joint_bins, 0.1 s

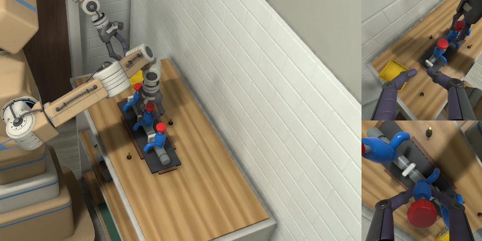R joints 117 -2 -129 63 -63 38 21, 498 -137 116, 1 0 -100, -70 71 -1, 31, tips 0 -23 145, 0 24 146. L joints 135 26 -123 112 -37 6 -135, 476 98 225, 40 -41 -82, -71 -71 0, 20, tips 0 19 146, 0 -18 146. Torso joints 391. Base. Camera -37 -1295 1512, 34 58 -74, 91 -41 10

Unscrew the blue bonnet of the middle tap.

128 131 130 131 128 125 86 33 128 128 128 128 128 128 128 128 128 128 128 128 128 40 128 128 128 128 128 128 128 128 128 128
